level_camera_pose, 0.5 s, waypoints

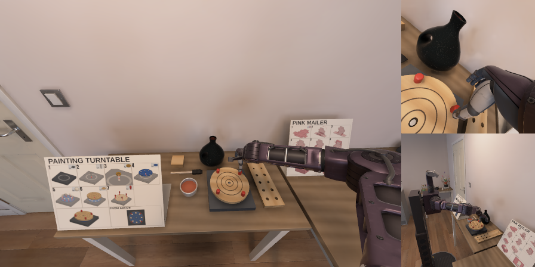R 180 525 433, 1 100 1, 5 -1 100, 66, tips 13 -1 104, 18 77 106, 4 78 105, -11 79 102, -24 80 90. Base. Camera 643, 0 62 78, 100 0 0
R545631358501600501505499600066t500500500i500500500m500500500r500500500l500500500 B500500500

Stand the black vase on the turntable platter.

R526610379501600501505499600059t500504500i500498500m500498500r500498500l500498501
